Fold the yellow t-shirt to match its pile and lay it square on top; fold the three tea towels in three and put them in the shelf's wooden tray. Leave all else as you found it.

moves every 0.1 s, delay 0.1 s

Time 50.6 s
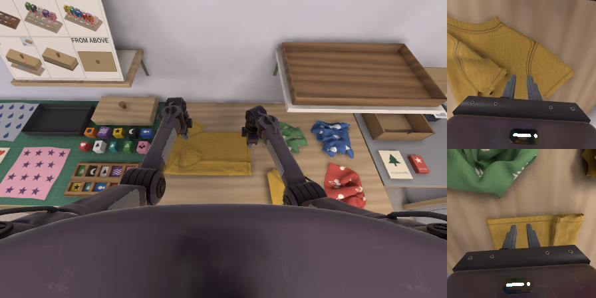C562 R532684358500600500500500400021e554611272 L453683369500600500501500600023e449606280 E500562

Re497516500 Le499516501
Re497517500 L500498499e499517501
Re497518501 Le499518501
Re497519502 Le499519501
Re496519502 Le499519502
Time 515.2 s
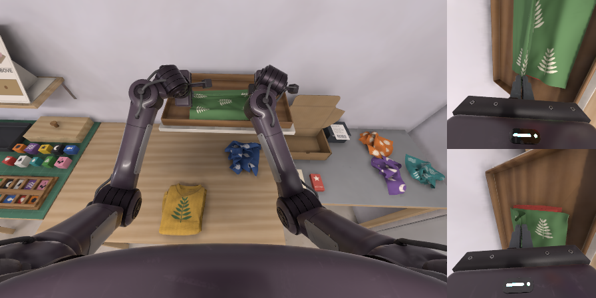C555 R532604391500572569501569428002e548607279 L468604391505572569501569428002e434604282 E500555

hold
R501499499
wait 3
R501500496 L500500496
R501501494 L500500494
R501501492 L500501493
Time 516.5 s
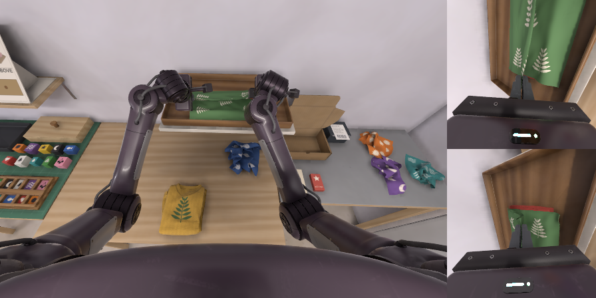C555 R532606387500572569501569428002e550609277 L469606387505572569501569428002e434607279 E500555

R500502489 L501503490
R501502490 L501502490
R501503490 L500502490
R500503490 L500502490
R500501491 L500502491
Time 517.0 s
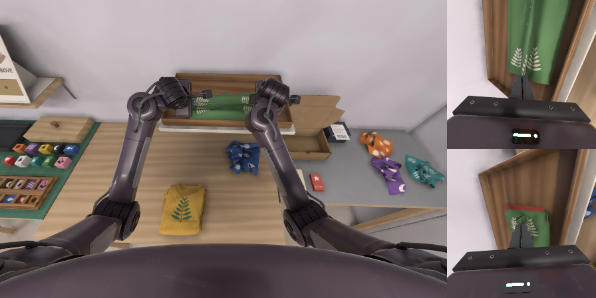C555 R532608382500572569501569428002e553611273 L469608382505572569501570428002e433609275 E500555

R501501492 L500502491
R501502493 L501501492
R500501493 L501501494
hold
L500500498
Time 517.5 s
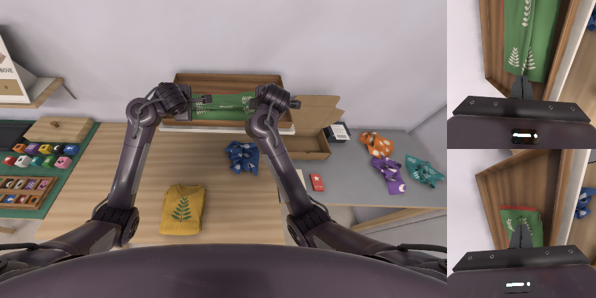C555 R532609379500572569501569428002e555613271 L469609379505572569501569428002e433611272 E500555

hold
hold
hold
hold
R500499494 L500499494
R500500490501500500500 L501500490501500500500
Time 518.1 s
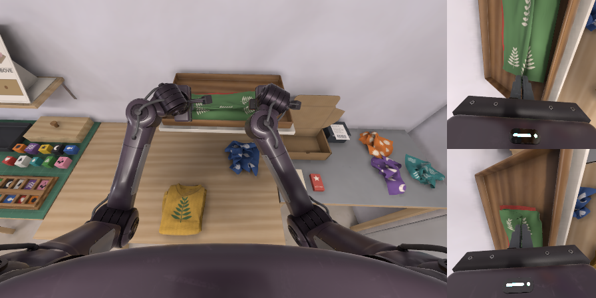C555 R532609378500572569501569428002e555613271 L469609378505572569501569428002e433611272 E500555

R501501489 L501500490
R500500491501500500510 L500500491501500500510
R500499495501500500505 L500500494501500500505
R501499497500500500507 L500499497500500500507
hold
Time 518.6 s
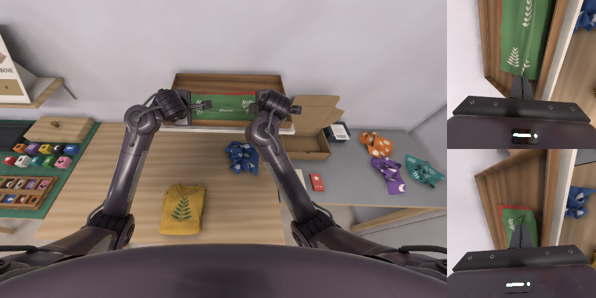C555 R532610375500571571501571429002e558614269 L469609375505570571501571429002e430612269 E500555

R501499498
hold
hold
hold
R500499498501500500505 L500499498501500500505
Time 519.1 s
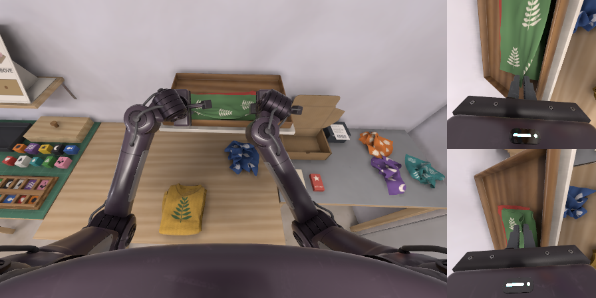C555 R532610375500571570501570429008e558614268 L469609374505571570501570429009e431613268 E500555

hold
R500499498500500500504 L500499498500500501504
R500498497 L500498497
R500497497500500500503 L501498496500500500503
R500495495 L501496495
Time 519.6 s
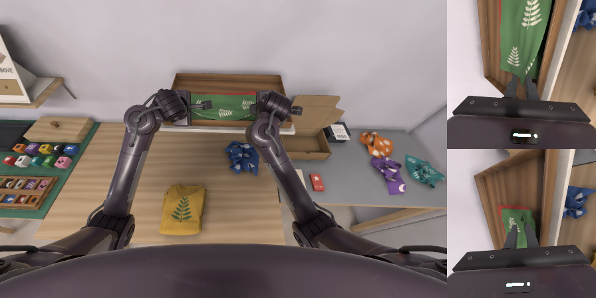C555 R532609374500571571501571429021e559614268 L469609374505571571500571429021e431613268 E500555

R500494493500500500503 L500494494
R500493492 L500493492
R501492492 L501493491500500500505
R501491491 L501491491
R501491490501500500504 L500491491501500500500
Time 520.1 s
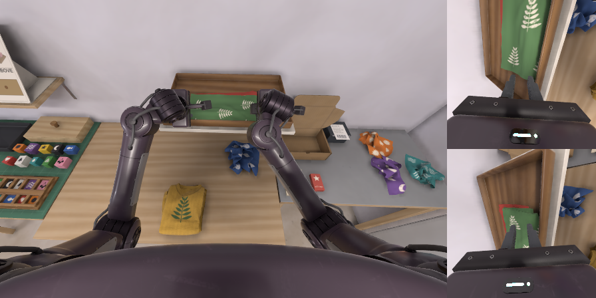C555 R533606371500571571501571429023e564613270 L469606371505571571500571429026e434614267 E500555

R503490489 L498490490501499499500
R504488489502499499500 L497488488501499499504
R506486488 L497486488
R507486486501499500505 L495486487502499500500
R509484486501499499500 L495485486
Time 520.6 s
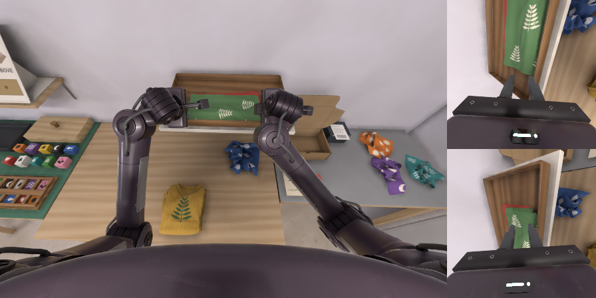C555 R535600366500569573502572431032e575610272 L467600365505569572502572431030e442616264 E500555

R510483485501500499500e518494499 L494483486501499499504
R511482485502500499500e517494498 L494482485501499499500
R510483485e515494499 L494483485502499499500
R506488490e507496501 L496489490
Re499500501
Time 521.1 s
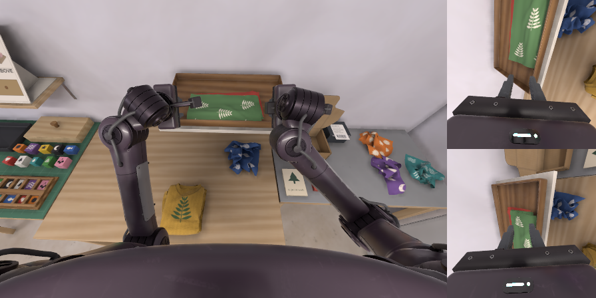C555 R540592358500567574504574433032e586606271 L464592358505567574504574433034e453617260 E500555

hold
L498500500
hold
hold
hold
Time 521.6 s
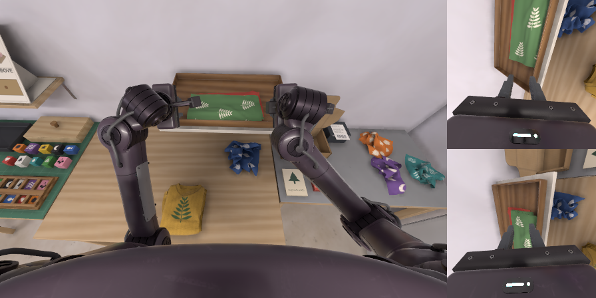C555 R540591358500567574504574433032e587606271 L464591358505567574504574433034e455617259 E500555

L499499498
hold
hold
hold
hold
R500500493500499499503 L500499493
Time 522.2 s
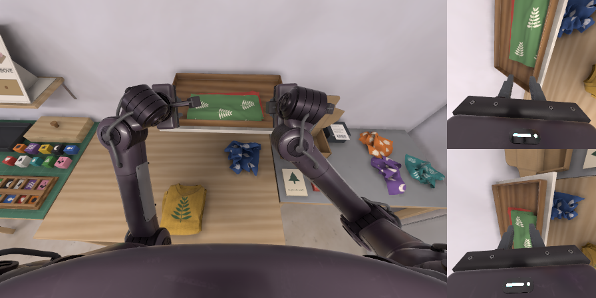C555 R540591358500567574504574433032e587606271 L464591358505567574504574433034e455617259 E500555

R501500489500498498500 L500500489499500500500
L500500491e499501496
Le490502498
R499499499500500500504 L499500499500500500503e487502499
R499500495499499499500 L499501496e491502497
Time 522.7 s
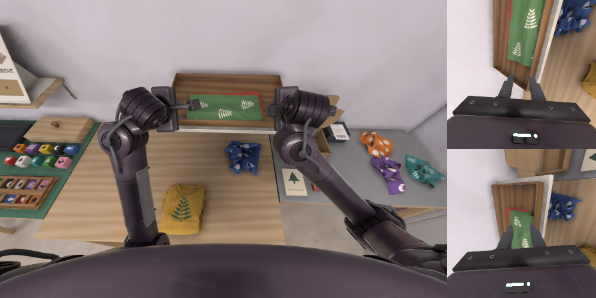C555 R541592356500567574506574433037e589605270 L464592355505568574504573432034e454618257 E500555

R500502489499498498500e506498498 L499502490499500500505e496502492
R502503484499497498500 L501503484
R503505483498497497505 L503504482499500500508
R503507484498497496500 L502507484498500500500
R502508485498497496500 L502509486498500500500
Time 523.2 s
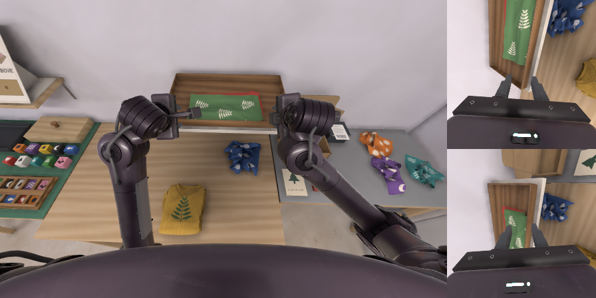C555 R542594350500569572512572431041e593605268 L465594349505569572504572431042e452619252 E500555

R502510487497495496500 L503511488497501500500
R503512489496493494500 L504512490496501499500
R504517489495492493500 L506517490495501498500
R504522489494491492500 L508522490493502498500
R504526490493490492500 L511526491493502498500
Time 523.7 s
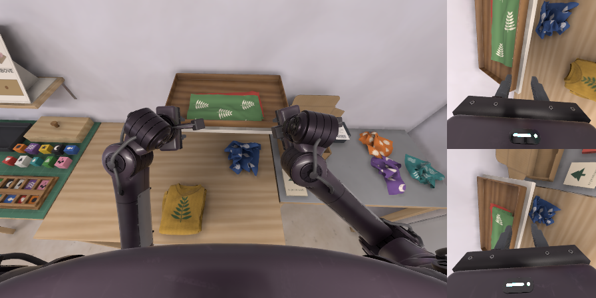C555 R544602344499574567528564429041e595607260 L468602343507574567504567425042e453620245 E500555

R505530491493489491503 L513530492493501498503
R505532492493489491500 L513532493493502498500
R504531494493490492500 L514532494493502498500
R505530496494490492500 L515530496493502498500
R505528497494489491500 L515528498494501498500
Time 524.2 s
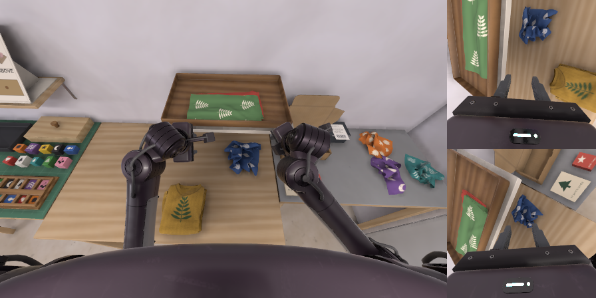C555 R547619340499583556552548430044e587614249 L475619340512582556504555417045e451621239 E500555

R505526498494488492500 L516526499494501497500
R506524500495486492500 L516524500494502497500
R506522501496486493500 L517522501495501498500
R505520501496488493500 L517520501496501498500
R504519501496489493500 L515519502496501498500
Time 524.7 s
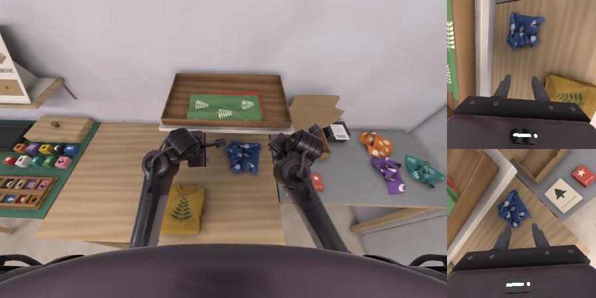C555 R550633340498588547574533441044e573619241 L485633341517587546504546411045e450621240 E500555

R505517502496489494500 L515517503497501498500
R505515502496490495500 L514515503497501498500
R504513502497492495500 L513513503497501498500
R502508501499495497500 L509508501
R500502500500498499500
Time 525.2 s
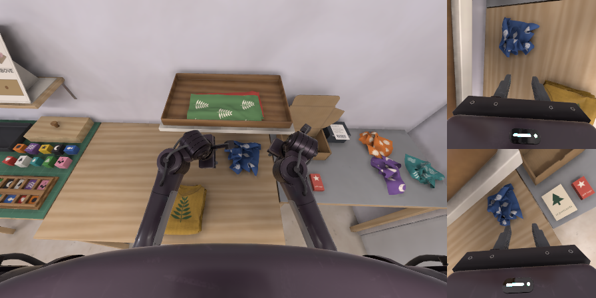C555 R553642342500591541587521454044e566621240 L493642343521589540504540409045e450621244 E500555

L499500498500500500500
hold
hold
hold
L500499500
R500499500 L500499501
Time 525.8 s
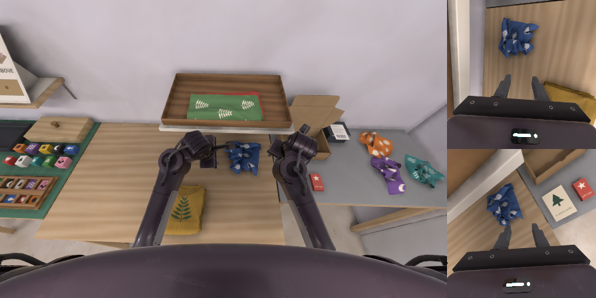C555 R553642342500591541587520455044e565621240 L493642343520589540504540408045e449621244 E500555

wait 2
L499499499
hold
R499500499 L499500499
R499504499e500504504 L500504499e502504502
R499510499e500511504 L500510499e502511502
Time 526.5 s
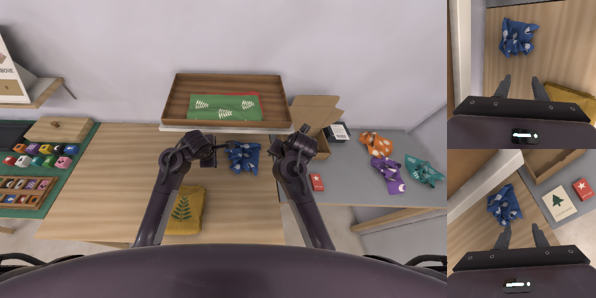C555 R553642343500591541587520455044e565621240 L493642344521589540504540408045e449621245 E500555

R500516499e500517503 L499516499e502517501
R500520499e498520502 L499521499e500520501
R499525499e494521500 L500525499e497521501
R499524499e494521499 L500524498e497520502
R500521499e497520500 L499521498e500520502
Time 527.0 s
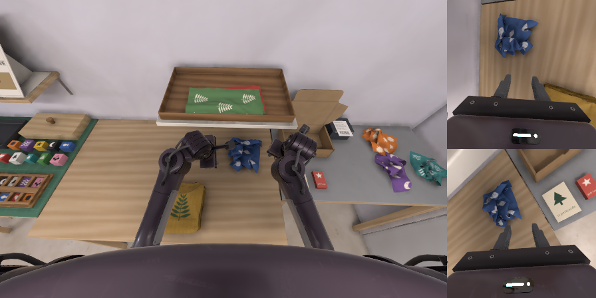C555 R553643343500591541587520455044e564621240 L493643344521589540504540408045e448621244 E500555

R500519499e499520502 L499519499e501520502
R500519499e500520502 L500519499e502520501
R500519499e500520502 L500520499e502520501
R500519499e500520502 L500520499e502520502
R499519499e500520502 L500519499e502520502
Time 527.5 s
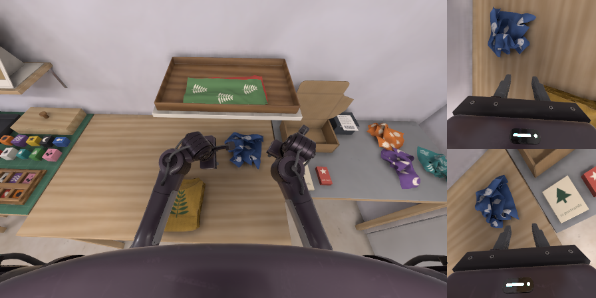C555 R553644343500591541587520455044e563621240 L493644344521589540504540408045e448621244 E500555

R499519499e500520502 L499519499e501520502
R500519499e500520502 L500519499e501520501
R500520499e499520501 L500520499e501520501
R500520499e499520501 L500520499e501520502
R500517498e502520503 L499517499e504520502
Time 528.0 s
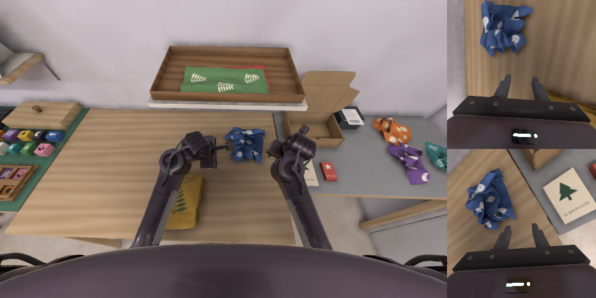C555 R553644343500591541587520455044e563621240 L493644344521589540504540408045e448621244 E500555

R499510499e507517505 L499510499e507518502
R499503499e505509504 L500504499
R500500499 L500500499
hold
hold
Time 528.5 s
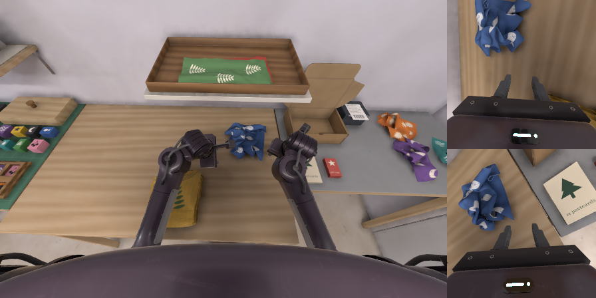C555 R553642343500591541587520455044e565621241 L493642344520589540504540408045e450621245 E500555

hold
R498502501500498499500
R496505503499495498500
R495506505499493498500
R495508506499493497497
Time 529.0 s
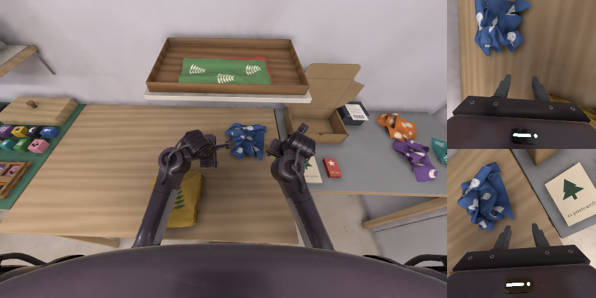C555 R552643344500592540589519458044e564621241 L493642344520589540504540408045e449621245 E500555

R495509506499492496500
R494509506499491496500
R494509507499491497500
R493510507499491497500
R493511507499491496500
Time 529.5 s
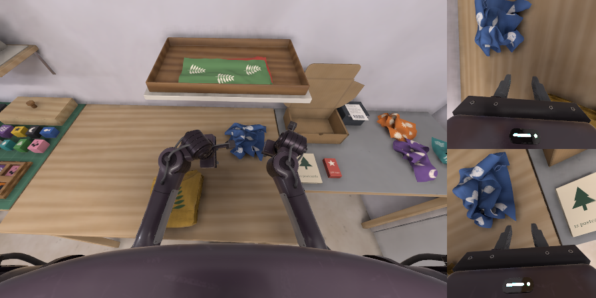C555 R549648348499593538595512472041e559621244 L493642344520589540504540408045e449621245 E500555

R494510507499490496500
R494509507499490496500
R494509507499491496497
R494509507499492497500
R495508505499493497500
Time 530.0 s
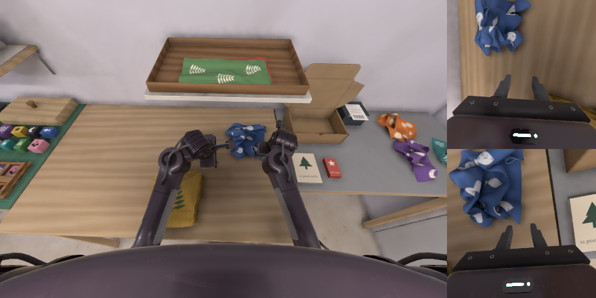C555 R546654352500594535599504490038e556621247 L493642344520589540504540408045e449621245 E500555

R496507504500494497500
R497505504500495498500
R498502502499497499500
R499500500
hold
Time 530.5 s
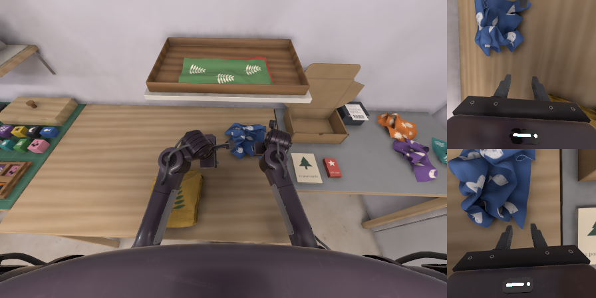C555 R544658355500594534600500500038e555620249 L493642343520589540504540408045e450621245 E500555

hold
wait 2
R500502500
R500505501
R499507502
R499508502
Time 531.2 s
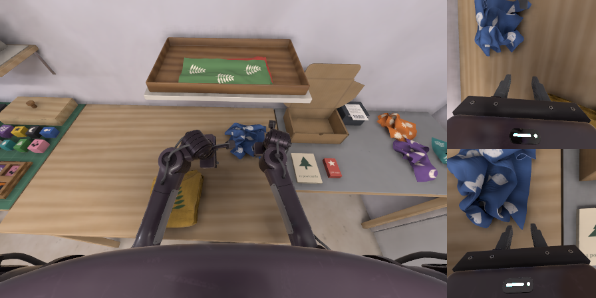C555 R544659355500594534600500500038e554620249 L493642343520589540504540408045e449621245 E500555

R499509502
R500510502
R500510503
R499509503
R500507502
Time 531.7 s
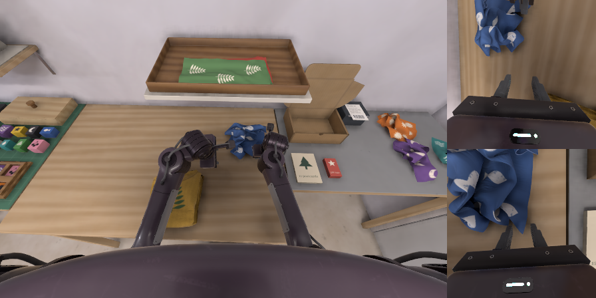C555 R544665357500594534600500500038e551620250 L493642344521589540504540408045e450621245 E500555

R500506501
hold
hold
R500500499501500500495
hold
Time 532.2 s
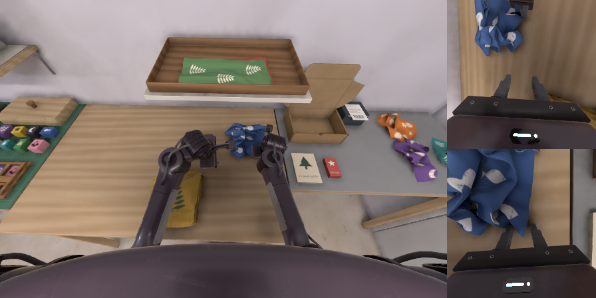C555 R543667358500594534600500500038e550620251 L493642344521589540504540408045e450621245 E500555

hold
hold
hold
hold
R500500499500500500495
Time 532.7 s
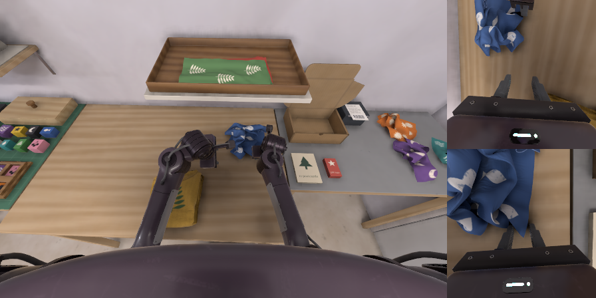C555 R543667358500594535600500500034e549620250 L493642344521589540504540408045e450621245 E500555

hold
R500500499500500500496
hold
R500500499500500500496
hold
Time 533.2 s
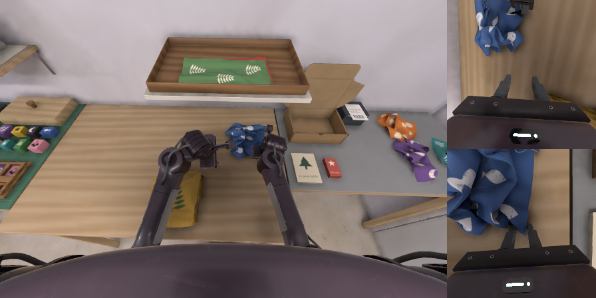C555 R544667358500594534600500500025e549620250 L493642344521589540504540408045e449621245 E500555

hold
hold
R500500499500500500496
hold
R500500499500500500497
hold
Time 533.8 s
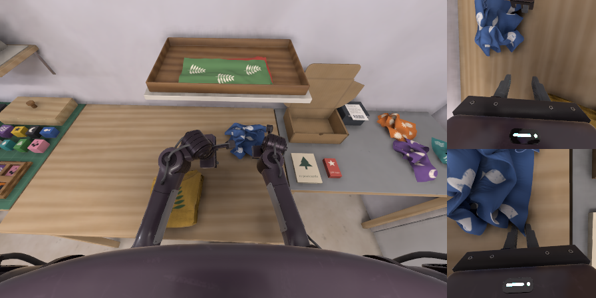C555 R544667358500594534600500500017e549620250 L493642344521589540504540408045e450621245 E500555

R500500499500500500497
hold
R500500499500500500497
hold
R500500499500500500497
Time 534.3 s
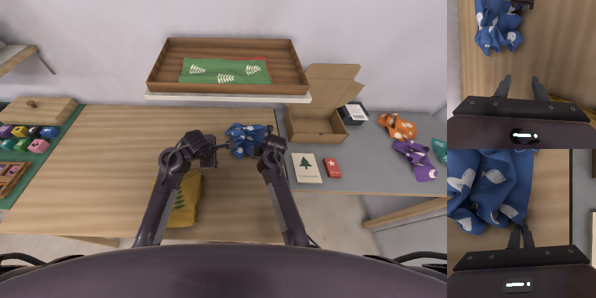C555 R544667358500594534600500500006e549620250 L493642344521589540504540408045e450621245 E500555

hold
hold
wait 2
R500500498500500500490
hold
hold
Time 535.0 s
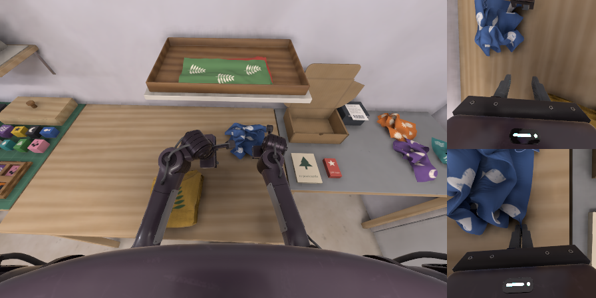C555 R544667358500594534600500500003e549620250 L493642344521589540504540408045e450621245 E500555

hold
R500500499
Re509501501
Re516501500
R500500499e516501500
Re515500501
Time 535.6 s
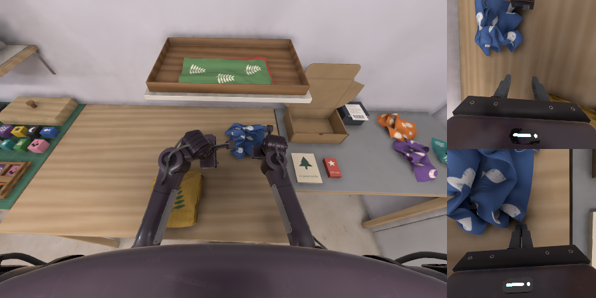C555 R544667358500594534600500500002e553620249 L493642344521589540504540408045e450621245 E500555

Re515500502
Re514499503
Re514498505
Re514498506
Re514498507
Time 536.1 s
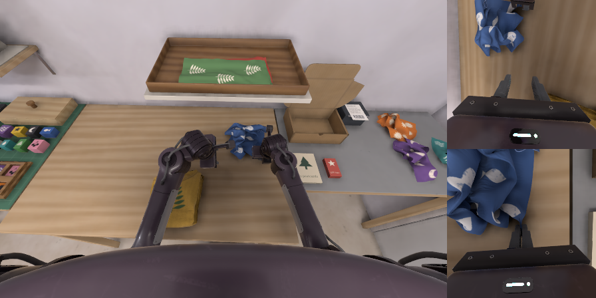C555 R543668358500594534600500500003e561620250 L493642344521589540504540408045e449621245 E500555

Re514497509
Re514496510
Re515495511
Re516494513
Re517493514
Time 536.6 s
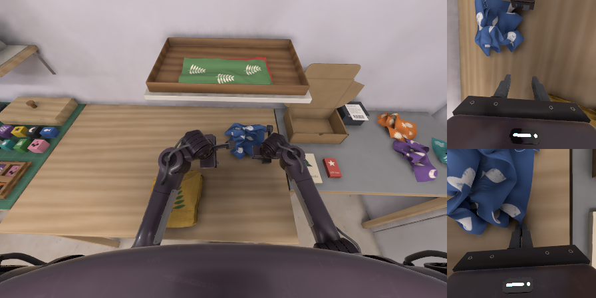C555 R544667358500594534600500500003e569618253 L493642344521589540504540408045e449621245 E500555

Re518492515
Re519490516
Re520488517
Re521486519
Re521485520
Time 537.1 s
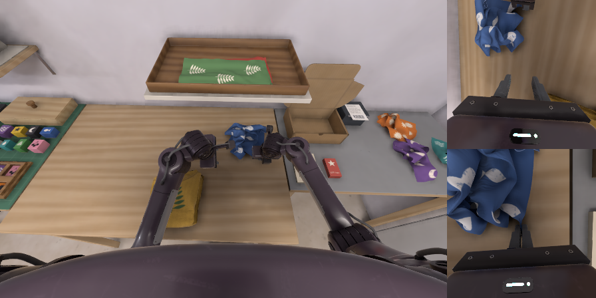C555 R544668357500594534600500500002e579614261 L493642344520589540504540408045e449621245 E500555

R499500500e521483520
Re520481520
R499500500500499500500e519479520
Re518478520
R499499499e515479517
